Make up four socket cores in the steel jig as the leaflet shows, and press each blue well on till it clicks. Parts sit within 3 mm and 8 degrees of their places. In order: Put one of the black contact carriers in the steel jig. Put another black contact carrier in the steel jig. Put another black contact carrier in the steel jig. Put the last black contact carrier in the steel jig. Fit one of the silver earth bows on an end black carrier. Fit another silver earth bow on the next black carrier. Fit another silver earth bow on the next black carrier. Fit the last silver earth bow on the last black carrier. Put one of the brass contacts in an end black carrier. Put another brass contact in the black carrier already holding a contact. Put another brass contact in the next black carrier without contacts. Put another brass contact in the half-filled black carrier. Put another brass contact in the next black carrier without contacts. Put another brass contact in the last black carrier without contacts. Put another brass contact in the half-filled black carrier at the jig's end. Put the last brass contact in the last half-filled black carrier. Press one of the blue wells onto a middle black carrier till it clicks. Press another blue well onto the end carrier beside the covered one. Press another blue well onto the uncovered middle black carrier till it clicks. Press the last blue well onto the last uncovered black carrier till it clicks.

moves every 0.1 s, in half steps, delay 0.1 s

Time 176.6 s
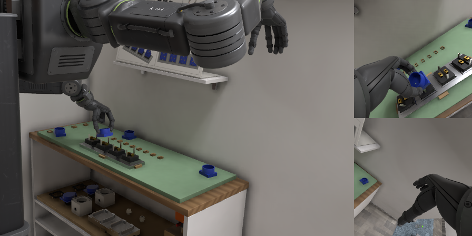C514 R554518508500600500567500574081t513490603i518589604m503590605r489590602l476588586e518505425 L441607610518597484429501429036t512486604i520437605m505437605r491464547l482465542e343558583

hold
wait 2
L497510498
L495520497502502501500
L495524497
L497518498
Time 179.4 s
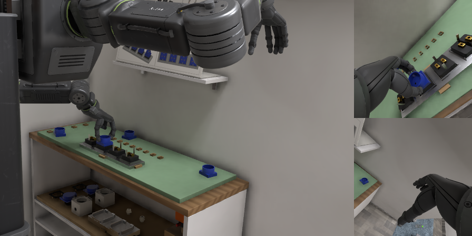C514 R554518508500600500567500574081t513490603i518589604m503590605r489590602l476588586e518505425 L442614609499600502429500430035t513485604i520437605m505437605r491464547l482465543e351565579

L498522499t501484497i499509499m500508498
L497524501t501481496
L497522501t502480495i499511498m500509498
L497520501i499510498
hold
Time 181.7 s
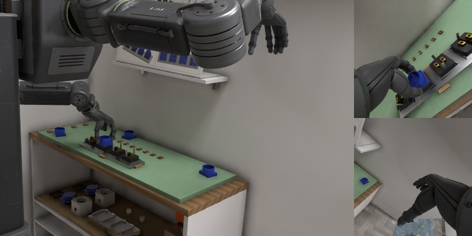C514 R555518508500600500567500574081t513490603i518589604m503590605r489590602l476588586e518505425 L442615609499600502429500430037t512487604i520437605m506437605r491464547l482465543e351565578

Lt500502500i500498500m500498500
Lt500505500i500495500m500494500r500501501l500501501
Li500495500m500494500l500500502
Lt501503500r500502505l500501504
Lr500501503l500501503
Lr501502504l501502503
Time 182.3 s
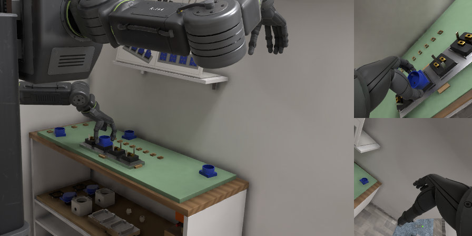C514 R555518508500600500567500574081t513490603i518589604m503590605r489590602l476588586e518505425 L442615609499600502429500430048t512491604i520431605m506431605r491465549l481465545e351565578

L498498499r500501504l501501503
L498496499r500500504
L498492499
L498486499l500500501
L497478501
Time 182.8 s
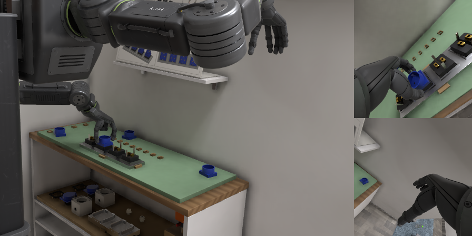C514 R555518508500600500567500574081t513490603i518589604m503590605r489590602l476588586e518505425 L442615609499600502429500430049t513492604i520430605m506430605r491466555l482467549e351565578

L497472501500498500500
L501466510500490500500
L506466525500480500500
L516472549498468499500e542516511
L525482572498462499500e560522516
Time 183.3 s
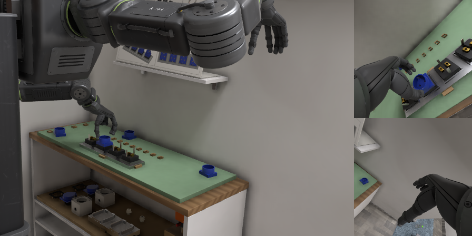C514 R554518508500600500567500574081t513490603i518589604m503590605r489590602l476588586e518505425 L442609611499600502432500426049t513492604i520430605m506430605r491466555l482467550e352565579

L533492594501458498500e576522521
L537500607501456498500
L538504613501456498500
L538508613500456500500
L538510610500456500500
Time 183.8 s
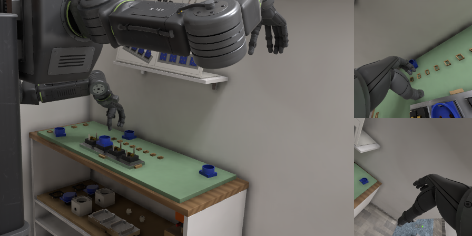C514 R555518508500600500567500574081t513490603i518589604m503590605r489590602l476588586e518505425 L449608630499600500457500410049t513492604i520430605m506430605r491466555l482467550e368570583

L535512603500456500500
L532512593501454498500
L526516575503456499500
L519520555503460499500
L511522537503466499500
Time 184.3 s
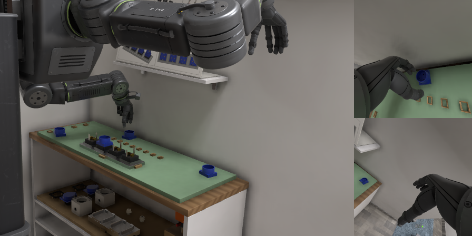C514 R555518508500600500567500574081t513490603i518589604m503590605r489590602l476588586e518505425 L457611651499600499488499401049t513492604i520430605m506430605r491466555l482467550e388569589

L504520521503478499500
L499516509
hold
hold
hold
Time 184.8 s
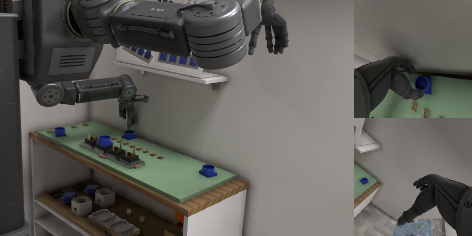C514 R555518508500600500567500574081t513490603i518589604m503590605r489590602l476588586e518505425 L459614656500600500503500400049t513492604i520430605m506430605r491466555l482467550e396568589

hold
hold
L497514501
L496530502
L497538501
L496536500t500497500i500503500m500503500
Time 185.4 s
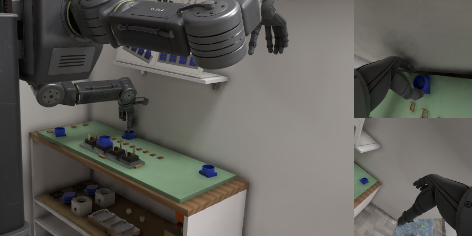C514 R555518508500600500567500574081t513490603i518589604m503590605r489590602l476588586e518505425 L459618656499600500503500400049t513492604i520430605m506430605r491466555l482467550e396568589

L497526498t500494500i500505500m500505500
L496516500
L497508501t500495500i500505500m500505500
Lt500496500i500505500m500505500
Lt500501500i500505500m500505500
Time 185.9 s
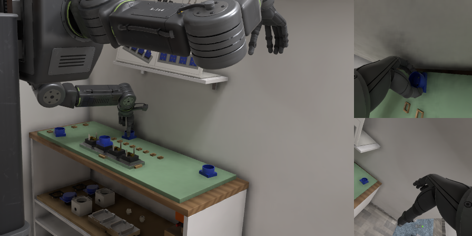C514 R555518508500600500567500574081t513490603i518589604m503590605r489590602l476588586e518505425 L458622656499600500503500400037t513486604i520436605m506436605r491466555l482467550e397568588

L498500499t500499500i499501500m499500500
Lt500494499i499502499m500501499
Lt501488499i499503499m500502499r500500498l501500498
L498496499t501487498i500505499m500505499
L497490501r500500498
L497482501t501488498i499508499m500507498r500500498l501500498
L496474500r500500498
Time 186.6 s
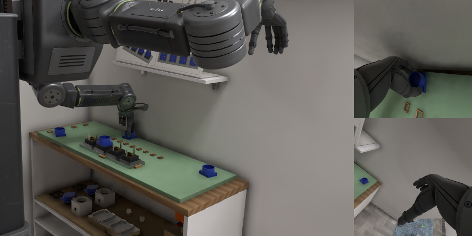C514 R555518508500600500567500574081t513490603i518589604m503590605r489590602l476588586e518505425 L459622656500600500503500400035t513485604i520437605m505437605r491466553l482467548e397568588

L497470498501504498500r500500498l500500498
L495470497499514497500i499507499m500506499r500500498l500500498e473498510
L491474495500526496500
L484476491500538493500r500500498l500500498
L480476483501544491500
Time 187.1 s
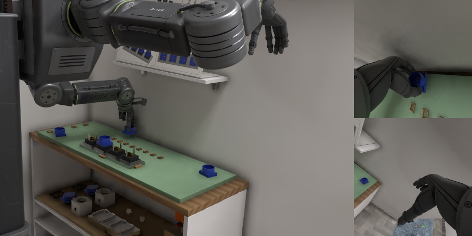C514 R555518508500600500567500574081t513490603i518589604m503590605r489590602l476588586e518505425 L458616656501600500497500400035t513485604i520437605m505438605r492466550l482467545e393568590

L475476476501546491500
L469476470501546491500r500499498l500499499
L465476465501546491500
L460478461501548491500
L457478459500548493500
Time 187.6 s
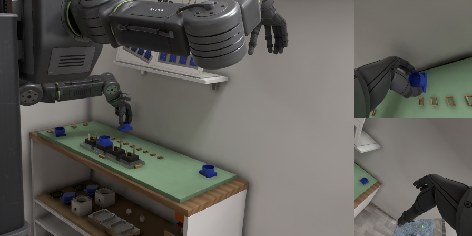C514 R554518508500600500567500574081t513490603i518589604m503590605r489590602l476588586e518505425 L454611651506600500465502406035t513485604i520437605m505438605r492466548l482466544e377568590

L456480456500548493500
L454482455500546493500
L455484453499546490500
L454484455499548490500
L454484455499548490500
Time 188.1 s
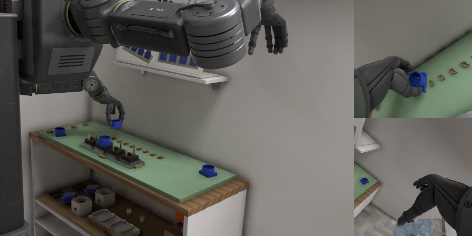C514 R554518508500600500567500574081t513490603i518589604m503590605r489590602l476588586e518505425 L445607641511599498436506424035t513485604i520437605m505438605r492465548l482466543e358562591

L454486455500546493500
L456488456500546493500
L460488458500548493500
L462490462499548490500
L463490464499548490500
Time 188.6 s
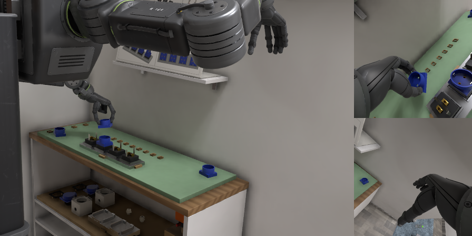C514 R554518508500600500567500574081t513490603i518589604m503590605r489590602l476588586e518505425 L437605632515599493414510450035t513485604i520437605m505438605r492465548l482466543e342548595

L465494468500546493500
L468496472500546493500
L473498475500546493500
L477500480501546491500
L482504483501544491500
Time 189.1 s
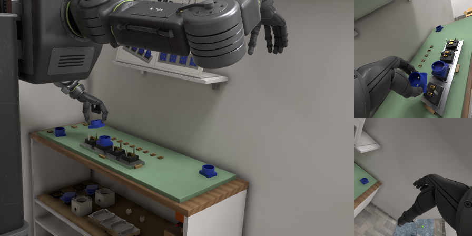C514 R554518508500600500567500574081t513490603i518589604m503590605r489590602l476588586e518505425 L430604625517598488403515482035t513485604i520437605m505438605r492465548l482466543e337535601

L486508487501540491500
L491512492500530493500
L496512495
L498512499
L498510499
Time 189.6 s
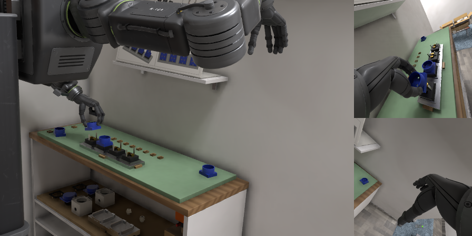C514 R554518508500600500567500574081t513490603i518589604m503590605r489590602l476588586e518505425 L428605622519597483402521507035t513485604i520437605m505438605r492465548l482466543e338539599

hold
hold
L498500499
L498500499
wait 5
L498510499502502501500
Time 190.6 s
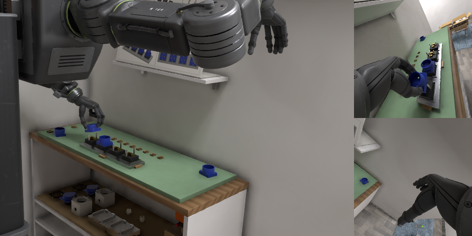C514 R554518508500600500567500574081t513490603i518589604m503590605r489590602l476588586e518505425 L428607622519597483402520507035t513485604i520437605m505438605r492465548l482466543e339540599

L497520498504502500500
L497524498e507508500
L497518498e504506500
L502510497
L504504493
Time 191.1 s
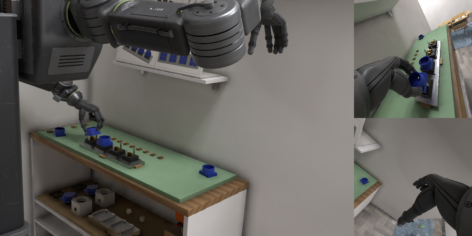C514 R554518508500600500567500574081t513490603i518589604m503590605r489590602l476588586e518505425 L427610622519597485402520509035t513485604i520437605m505438605r492465548l482466543e340541599

L505502491
L505500491502500501500
L504502493508500509500
L504502493517500519500
L503504495526502527500
